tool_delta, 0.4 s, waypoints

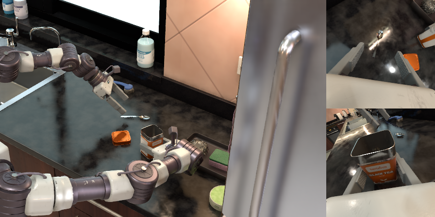R -5 1205 1517, -58 28 77, 80 0 60, 64. L -113 1176 1715, 67 74 -2, -3 0 -100, 85. Camera 1246, 2 57 82, 100 -3 0

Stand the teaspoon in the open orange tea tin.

R500500501500500500491 L501492499499500501500
